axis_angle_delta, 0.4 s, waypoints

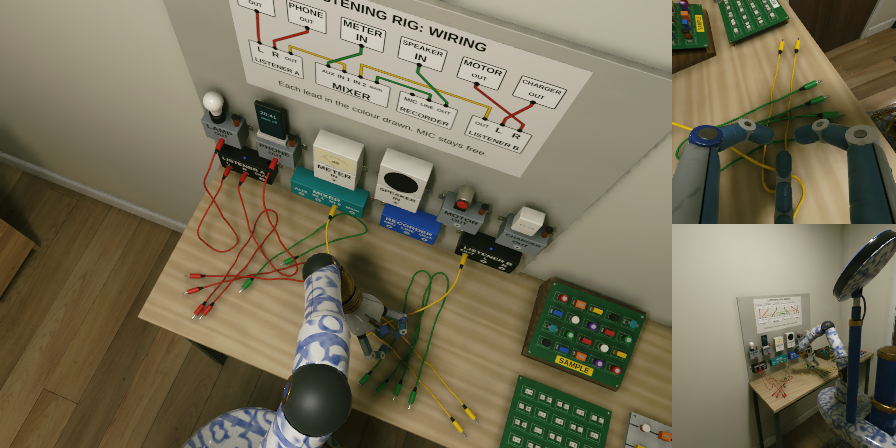R 450 -129 81, -14 -68 -72, -63 63 -46, 26, tips 0 -21 132, 18 10 132, -18 10 133. Base. Camera 199 -93 1282, 35 13 -93, 38 -92 1

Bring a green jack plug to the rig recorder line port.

position: -2.5 -4.5 -0.9; rotation: 0.64 0.09 -0.77 29.2; thumb: 0.0 0.1 0.0; index: -0.1 0.0 0.0; middle: 0.0 0.0 0.0
